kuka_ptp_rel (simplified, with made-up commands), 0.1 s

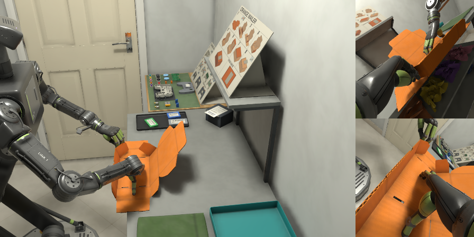R joints 44 29 -65 74 86 -54 -61, 465 -78 756, 2 3 -100, 6 100 3, 96, tips 14 -37 105, 21 130 107, 4 130 108, -12 131 104, -31 125 83. L joints -6 47 -33 111 22 -12 13, 402 149 802, 40 -30 -86, -70 51 -50, 0, tips 14 -63 116, 22 -45 123, 3 -47 123, -12 -51 121, -27 -53 109. Torso joints 461. Base. Camera 476 -1337 1850, 13 85 -52, 99 -16 -1

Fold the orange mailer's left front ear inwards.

R: PTP_REL {A1 -0.02, A2 0.05, A3 -0.01, A4 0.11, A5 -0.04, A6 0.02, A7 0.06}
L: PTP_REL {A1 7.87, A2 2.81, A3 -8.12, A4 -1.01, A5 4.57, A6 0.72, A7 -0.83}
L: SET_thumb({thumb_x 0.1, thumb_y 0.9, thumb_z 0.9})
L: SET_index({index_x 0.2, index_y -1.2, index_z 0.6})
